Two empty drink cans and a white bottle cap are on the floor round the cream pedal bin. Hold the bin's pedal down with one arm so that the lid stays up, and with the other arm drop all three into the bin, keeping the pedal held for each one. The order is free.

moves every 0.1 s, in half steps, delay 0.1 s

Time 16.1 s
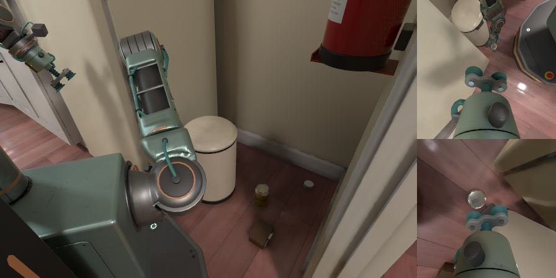C539 R452679403480594527473468591040e453553403 L395571406550586507462529412040e319523342

hold
R500498500
hold
R498504501
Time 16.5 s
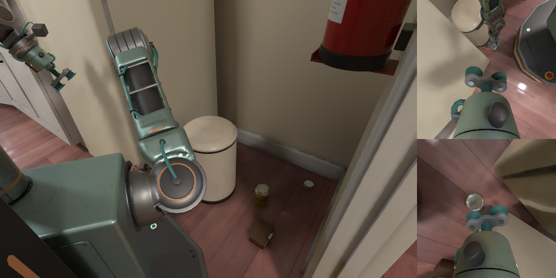C539 R450678403482595526470470590040e448550399 L395571407550586507462529412040e319523341

R494522501
R488540502500500500460
R485548501e498548522
R486546503e513546525
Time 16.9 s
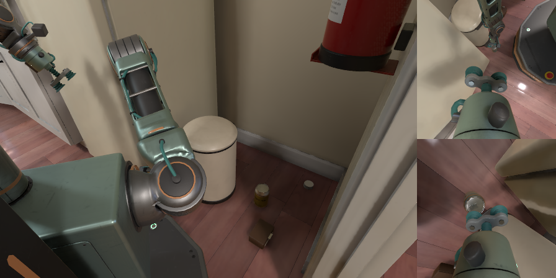C539 R448683404482595526469470590040e446555401 L395571407550586507462529412040e319523341

R491538505e513538520
R493532508
R495528507
R496524505
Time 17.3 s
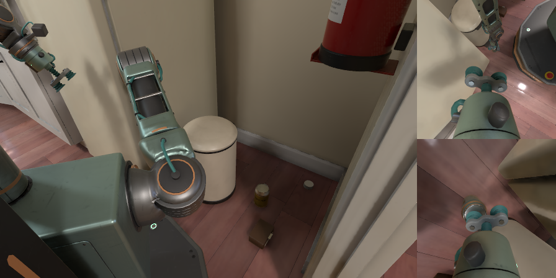C539 R446691405482595526469470590000e448563405 L395571407550586507462529412040e319523341

R497514504
hold
hold
hold
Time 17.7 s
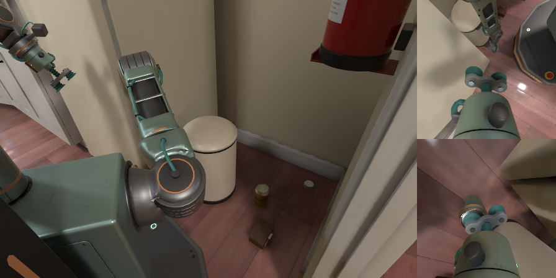C539 R446694405483596524469472591000e447566406 L395571406550586507462529412040e319523342

R500476500
R502450495503502501500 L502504499
R505424488499502498500 L511524494499496498500
R511410483495500496500 L523550492498492496500
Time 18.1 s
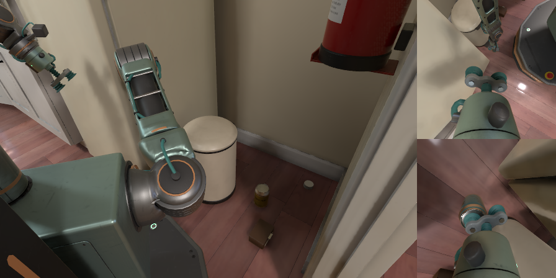C539 R446687405484596522469474592000e448560404 L396572406550586507462529412040e319523342

R517402480493500495500 L534574491497488495500
R521402480493500495500 L541590488497484495500
R525402483491502496500 L543596487497484495500
R528402485490502494500 L544596486498484492500
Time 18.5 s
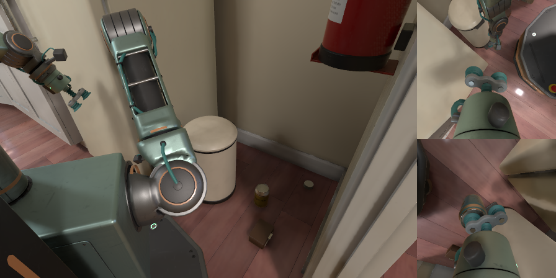C539 R450667400489599513468484593000e450539393 L403588404552585510472528408040e317528347

R532402488488502495500e530414419 L544596484498484492500
R537406490488502495500e531422416 L542596485498484492500
R543408491490502494500e539432419 L541596488496484493500
R547410496492502493500e543440421 L541596488496484493500
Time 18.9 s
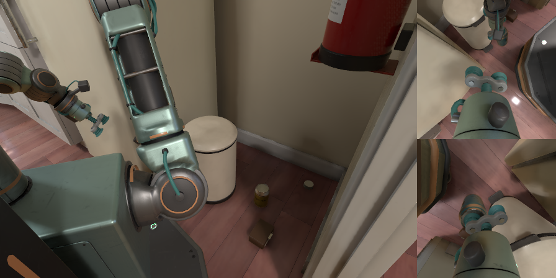C539 R457646398494600501469497595000e457520376 L413609401555582514484527405040e319536357

R552412505493502495500e543450426 L543596487498484492500
R554416513494502497500 L545598490497484490500
R548428518496502497500 L543598496497484490500
R539442518501502497500 L542596498497484490500
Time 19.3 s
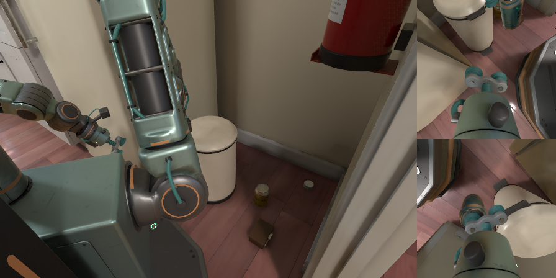C539 R468628399499600492470507595000e465510361 L422630399558579518497525403040e325547369

R522468511504500498500 L542596503495484491500e536584551
R507488505 L543596509495484491500
R501500502 L543596514495484491500
R500500500508500503500 L544596515497482490500
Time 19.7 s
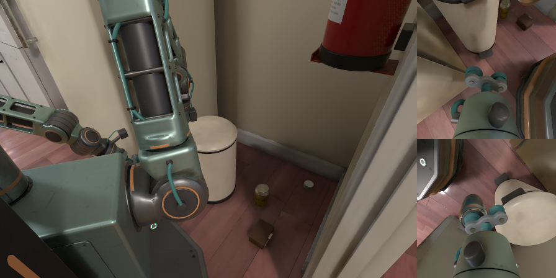C539 R472623401501599490470510595000e467508356 L432652400561576523512520403040e335569382

R500500500511500503500 L545596517495482491500
L546596519494482489500
L546594519494482489500
R500500500508500503500 L546592519494482489500
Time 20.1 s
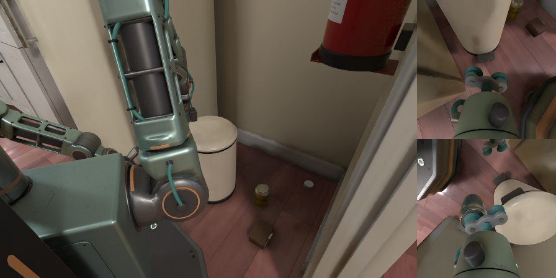C539 R472623401501600492470508595000e468507356 L442673404563572528526515404040e344589387

R500500500 L546592519494482489500
L548590518495482491500
L542578516494482492500
L533562512495486494500
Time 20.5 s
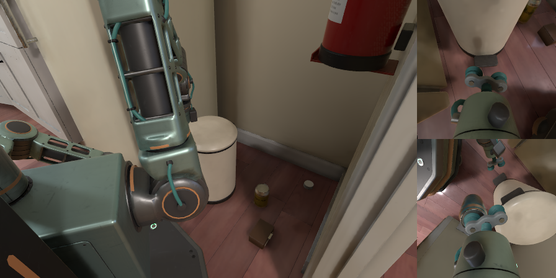C539 R472623401501600492470508595000e468507355 L452691407564570533539508408040e354609386

L518536509498492496500
hold
hold
hold
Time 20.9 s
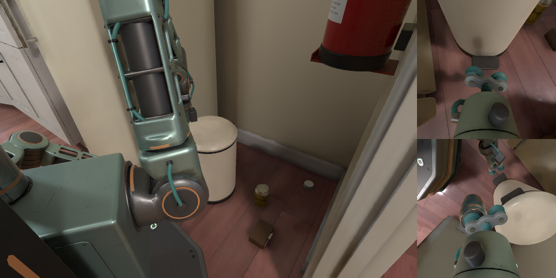C539 R472623401501600492470508595000e468507355 L455696408564569534542506410040e357613385

hold
L500500500
L509508504
L523522513
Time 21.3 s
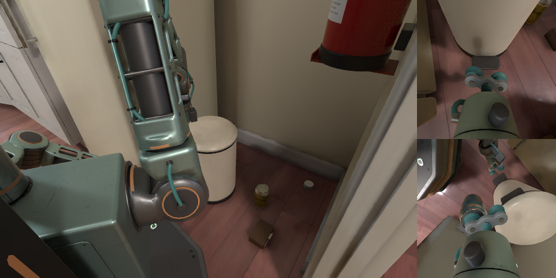C539 R472623401501600492470508595000e468507355 L455696408564569535542506410040e357613385

L533534521
L539540523
L535538520
L532536517
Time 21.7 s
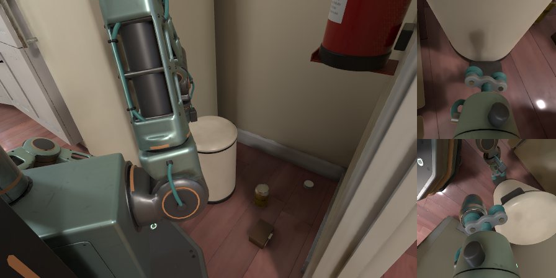C539 R472623401501600492470508595000e468507355 L462703412564569534542506409040e364619383

L523532513
L512530505
L502530504
L497534499
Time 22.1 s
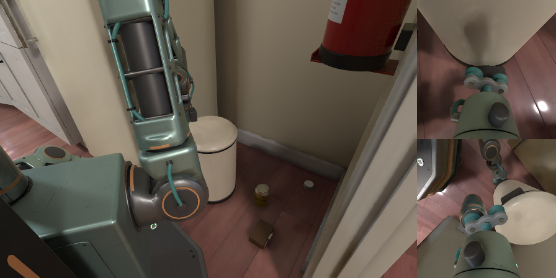C539 R472623401501600492470508595000e468507355 L466710415564569534542506409040e372626380

L497538499
L497544499
L500540500
L500530500
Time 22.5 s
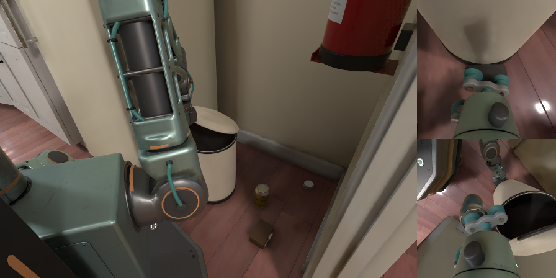C539 R472623401501600492470507595000e468507356 L466714414564569535542507409040e373628379

hold
hold
hold
hold
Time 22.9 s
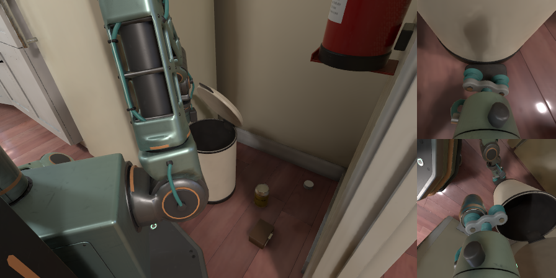C539 R472623401501600492470508595000e468507355 L466716415564569535541507409040e374630378

hold
hold
hold
R498484514505500502500 L497512499
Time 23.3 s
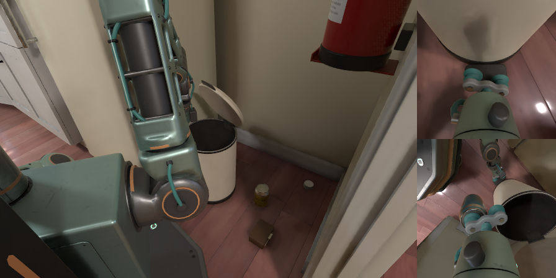C539 R472623401501600492470508595000e468507355 L466716415564569535541507409040e374630378

R495466530503500501500 L497518499
R492460554501496497500
R493460573503494492500
R501454580513492491500
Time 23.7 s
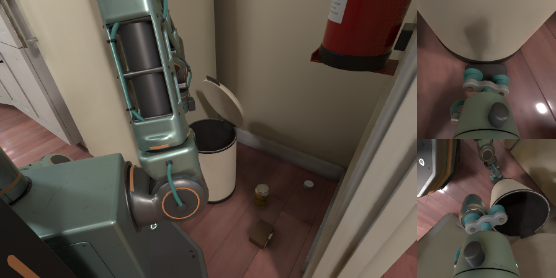C539 R471616409503599490468511594000e467507356 L466717415564569535542507409040e374631377

R513450572526490493500
R522470568536488495500 L498514501
R524500564538488496500
R525538557538490498500
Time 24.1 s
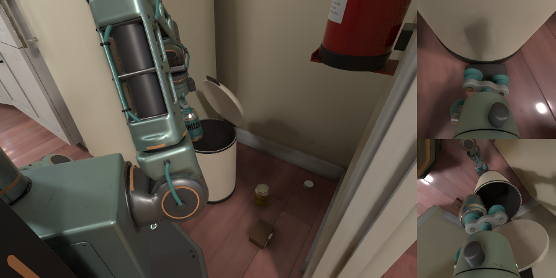C539 R474609426511599507461497592000e463509358 L466717415564569535542507409040e374631377

R525564543534492500500
R523572531529494503500
R517562520515496503530
R510538511
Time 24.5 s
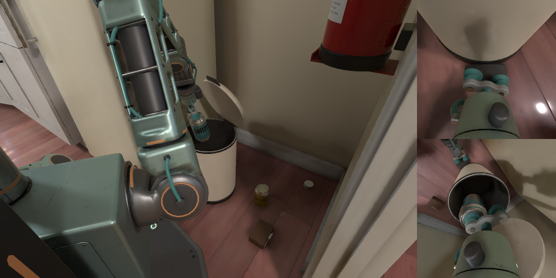C539 R479622432511597522458485589000e464513367 L466717415564569535542507409040e374631377

R503516505506498503500
hold
hold
hold
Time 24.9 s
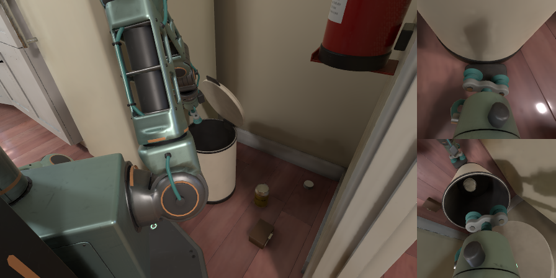C539 R479624433509597524457482589040e465514369 L466717415564569535542507409040e374631377

R500502500
hold
hold
hold
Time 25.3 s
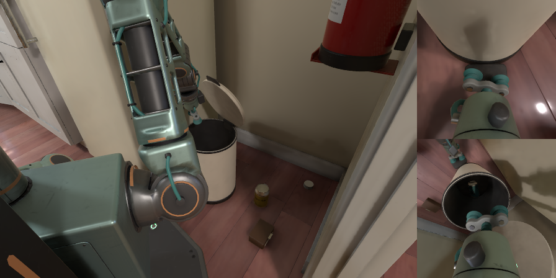C539 R479624433509597525457481589040e465514368 L466717415564569535542507409040e374631377

hold
hold
R501502502
hold
